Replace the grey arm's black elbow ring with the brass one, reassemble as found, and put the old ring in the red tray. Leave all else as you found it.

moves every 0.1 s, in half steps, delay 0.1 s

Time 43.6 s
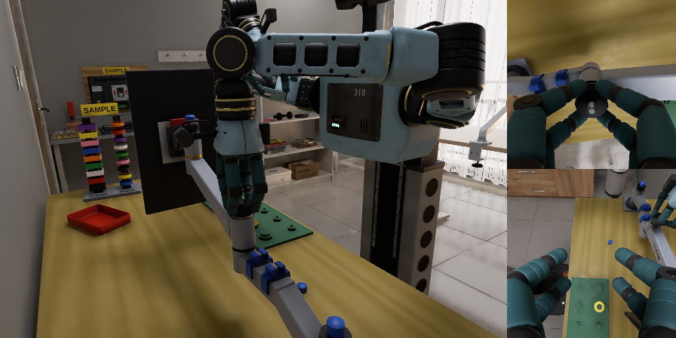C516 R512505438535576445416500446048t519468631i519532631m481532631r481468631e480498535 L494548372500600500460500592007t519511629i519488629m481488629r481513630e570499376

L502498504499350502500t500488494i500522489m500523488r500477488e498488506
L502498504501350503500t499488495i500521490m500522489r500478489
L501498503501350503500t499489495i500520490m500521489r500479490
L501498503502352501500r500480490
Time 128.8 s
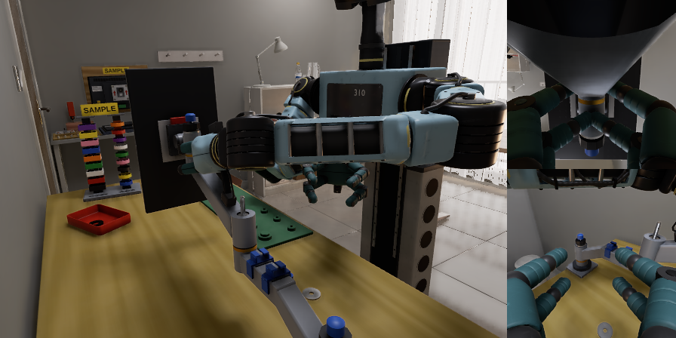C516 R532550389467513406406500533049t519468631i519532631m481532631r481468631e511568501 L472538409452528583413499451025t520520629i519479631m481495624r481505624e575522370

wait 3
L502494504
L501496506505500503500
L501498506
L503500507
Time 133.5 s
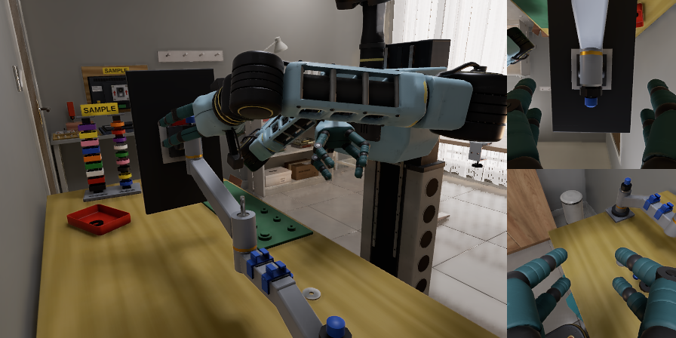C516 R545548416505555417400500494049t519468631i519532631m481532631r481468631e498559507 L476523402453535581413500450111t519566632i519434631m481434631r481566631e576513370

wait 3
R501500503
R499500502
hold
R499500502
hold
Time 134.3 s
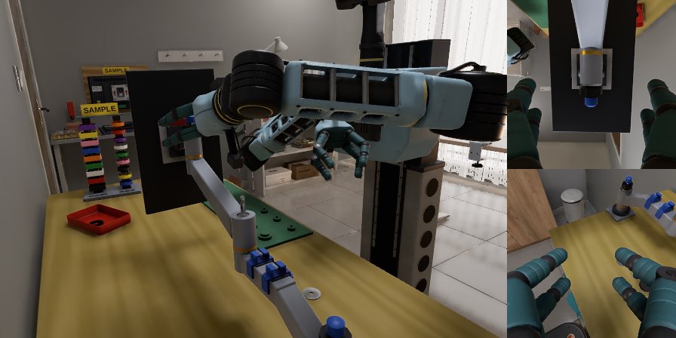C516 R545548416505556417400500493049t519468631i519532631m481532631r481468631e498559507 L475523402454535581413500450111t519566632i519434631m481434631r481566631e576513370

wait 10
L509500501497498498500t500488500i500512500m500512500r500488500
L519504500493496496500
L535508496488492490500t500490499i500511500m500511500r500489500
L551514494481488485500t500491499i500510499m500511499r500490499
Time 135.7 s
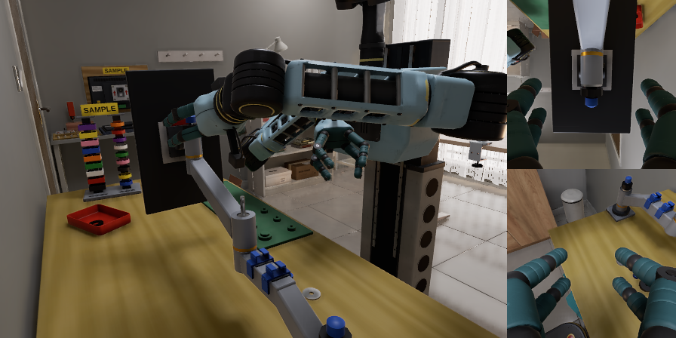C516 R544548416505556417400500493049t519468631i519532631m481532631r481468631e498559508 L476523402453536581414500450098t519557632i519443632m481442632r481557632e577513369

L569518492473482478500t500490499i500511499m500511499r500489499
L582522490468480475500t500489494i500511494m500511494r500489494
L587524489465478473500t500487487i500513487m500513487r500487487
L590524488465478473500t500484483i500516483m500517483r500484483
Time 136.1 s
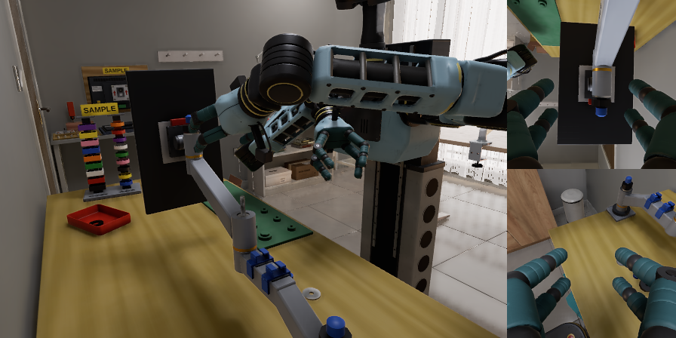C516 R545548416506556417400500493049t519468631i519532631m481532631r481468631e498559508 L486526400451550571418502443073t519544630i519455630m481455630r481545630e588509366

L590526488464478470500t500489489i500511489m500511489r500489489
L588528487464478470500t500496499i500509497m500509497r500491497
L583534489465478469500t500497497i500503496m500503496r500497496
L574540488465480469500t500494497i500508497m500508497r500492497
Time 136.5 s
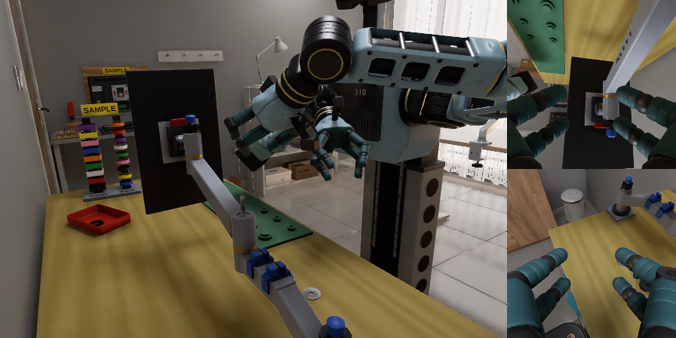C516 R545548416506556417400500493049t519468631i519532631m481532631r481468631e498559508 L500531398452569554426502432043t519530615i519470616m481470616r481530616e601506365

L562552485465482466500t500486492i500519490m500519490r500481490
L549564482467482463500t500499499i500502498m500502498r500498498
L536574480468482461500t500495496i500509493m500509493r500491493
L529582480471484460500t500507501i500490501m500490501r500510501
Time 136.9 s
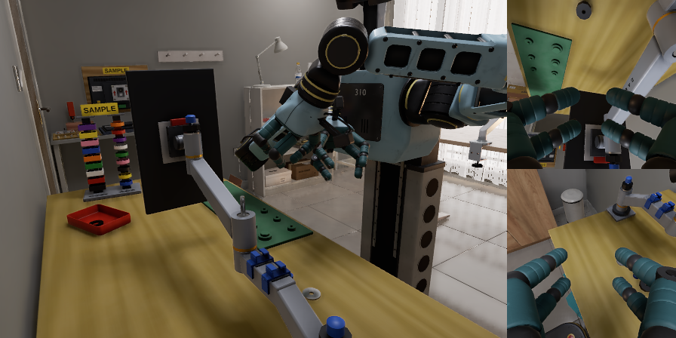C516 R545548416505556417400500493049t519468631i519532631m481532631r481468631e498559508 L510539395461585535434501425021t519520610i519483610m481483610r481517610e607504365

L524586480471484460500t500506501i500491502m500491502r500509502
L523590479471484460500
L523592479470484462500
L520592480471486463500e446494506
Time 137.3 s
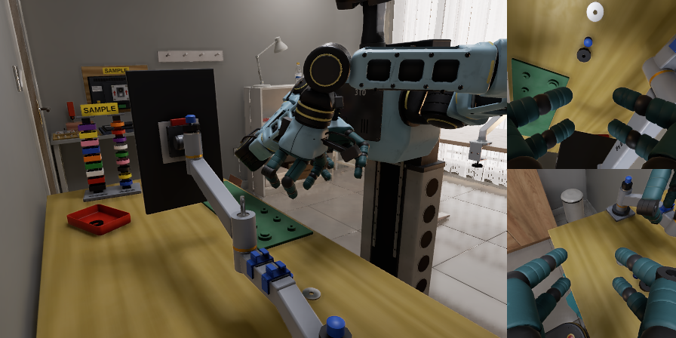C516 R544548416505556417400500494049t519468631i519532631m481532631r481468631e498559508 L515553391478596519442502419036t519527611i519475611m481474611r481525611e602504365

L518596483475488468500i500499500r500501500e449498506
L513600487478490474500
L510606492485492483500
L507610497490494489500
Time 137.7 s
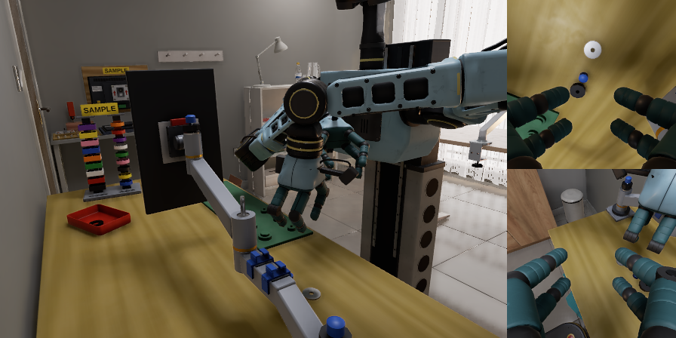C516 R544548416505556417400500494049t519468631i519532631m481532631r481468631e498559508 L518568387495600504448501415038t519527612i519473612m481473612r481527612e594503366

L504606500
L503596502
L502576501
L502554501
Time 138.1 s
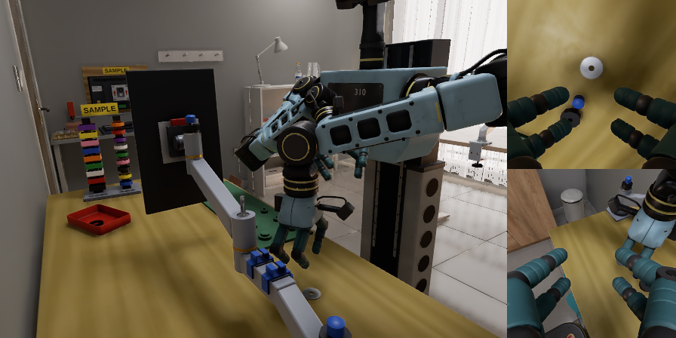C516 R544548416505556417400500494049t519468631i519532631m481532631r481468631e498559508 L519585386500600500450500413038t519527612i519473612m481473612r481527612e589508366

L501530503
L501514503
hold
hold
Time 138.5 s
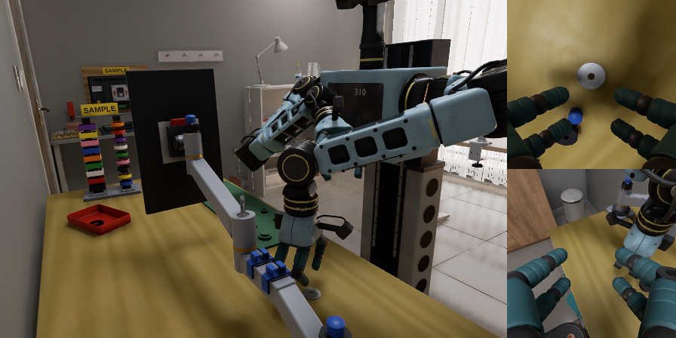C516 R545548416505556417400500493049t519468631i519532631m481532631r481468631e498559508 L519592386500600500450500413038t519527612i519473612m481473612r481527612e588511366

hold
hold
L502502504500508500500
L504508505500518500500
L506518506500530500500
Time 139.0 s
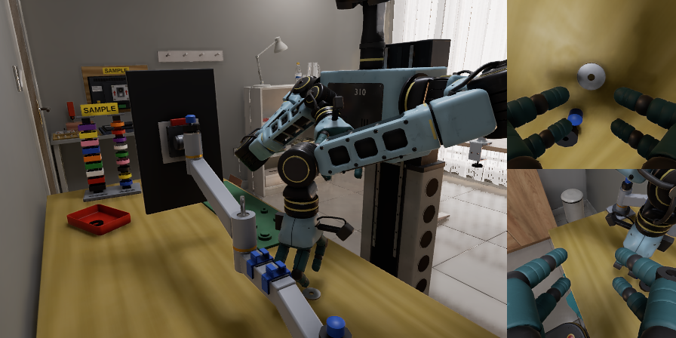C516 R544548416505556417400500493049t519468631i519532631m481532631r481468631e498559508 L519592386500600500449500414038t519527612i519473612m481473612r481527612e588511366

L507524507500538500500
L507528507500540500500e492506502
L506528506500534500500
L504526505499522502500
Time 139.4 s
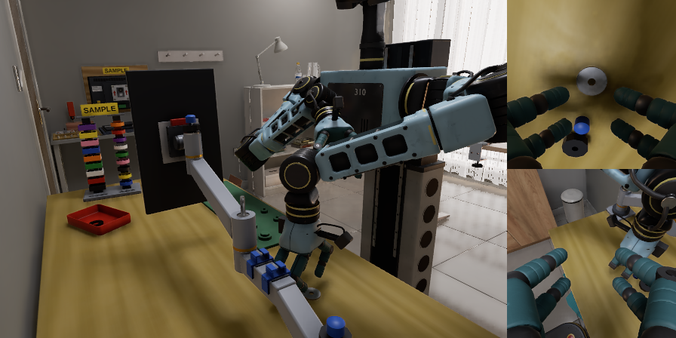C516 R545548416505556417400500493049t519468631i519532631m481532631r481468631e498559508 L520596387500600500435500424038t519527612i519473612m481473612r481527612e588512366

L502524504499512502500
L502520504
L501516503
hold
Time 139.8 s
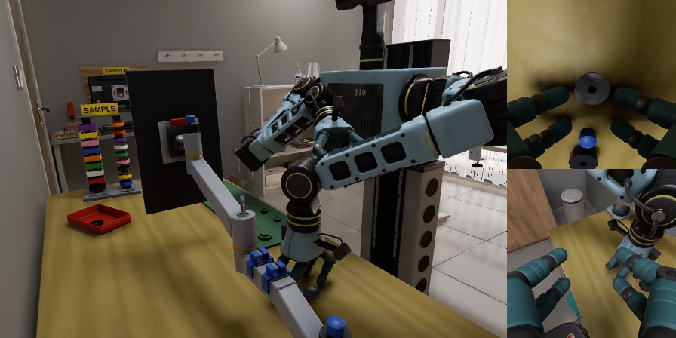C516 R544548416505556417400500493049t519468631i519532631m481532631r481468631e498560508 L520600387500600500428500431038t519527612i519473612m481473612r481527612e587513366

hold
hold
hold
Lt500491498i500510498m500509498r500491498
Lt500490498
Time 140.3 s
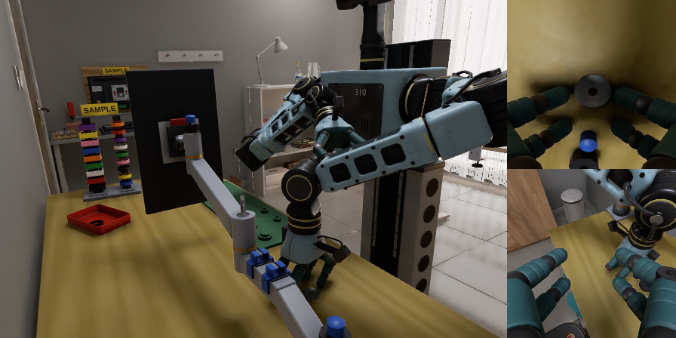C516 R545548416505556417400500493049t519468631i519532631m481532631r481468631e498560508 L520601387500600500428500431038t519527612i519473611m481473612r481527612e586514366

Lm500509498r500491498
Lt500494499i500506499m500506499r500494499
Lt500499499i500502499m500501499r500498499
Lt500497498i500504498m500503498r500497498
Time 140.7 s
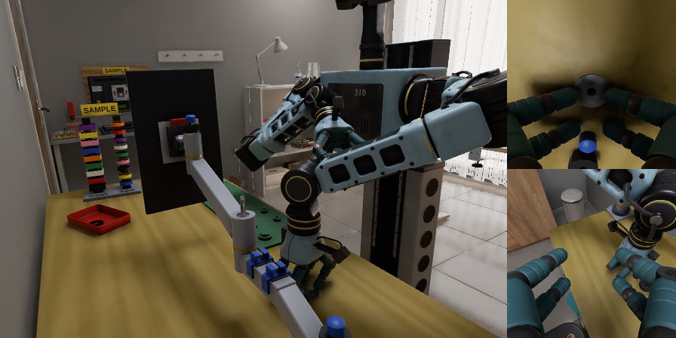C516 R544548416505556417400500494049t519468631i519532631m481532631r481468631e498560508 L520601387500600500428500431020t519518610i519481610m481482610r481518610e586514366

Li500505497m500504497r500496497
Lt500496498
hold
hold
L502502501
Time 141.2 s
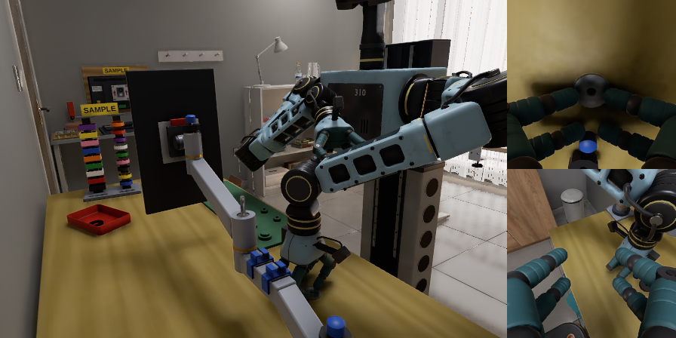C516 R545548416505556417400500493049t519468631i519532631m481532631r481468631e498560508 L520601387500600500428500431020t519518609i519481609m481487607r481513607e586514366

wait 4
L501504503
hold
hold
L502504501
hold
L502502501
L502498501
L502492501
L502486501
L502480501
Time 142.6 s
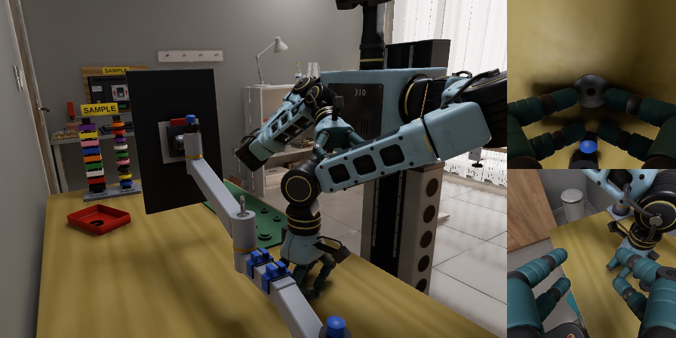C516 R544548416505556417400500493049t519468631i519532631m481532631r481468631e498560508 L520601388500600500428500431020t519517609i519481609m481487607r481513607e586514366

L501472503
L501468503
L501464503
L502464501
